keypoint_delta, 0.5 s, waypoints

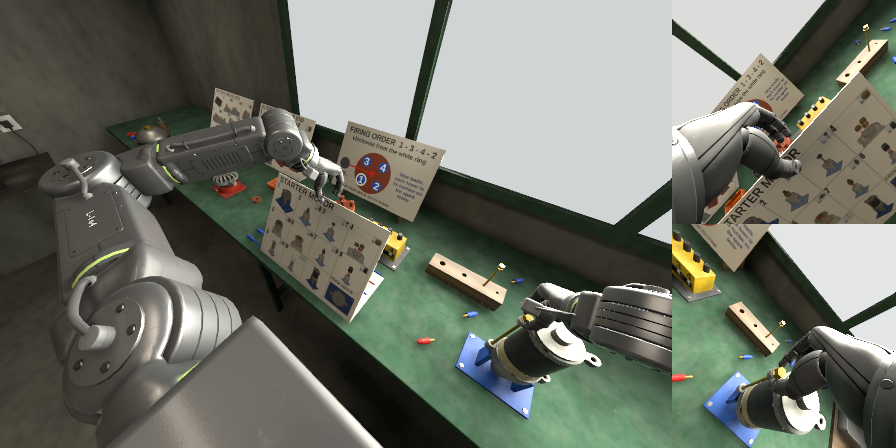R 358 418 173, -1 100 -2, 52 2 85, 11, tips 13 23 105, 12 56 106, 6 37 57, -9 34 50, -18 34 46. L -18 348 454, 0 100 0, -76 0 -65, 33, tips 12 -16 105, 20 -62 105, 5 -63 106, -8 -34 55, -18 -33 50. Base. Camera 665, 0 70 71, 100 0 0

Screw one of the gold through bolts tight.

R501499497526500507478499505t500500500i500500500m500499505r501500505l501499504 L499500501496501496503501502t500500500i500500500r500500499l500500500 B500500500
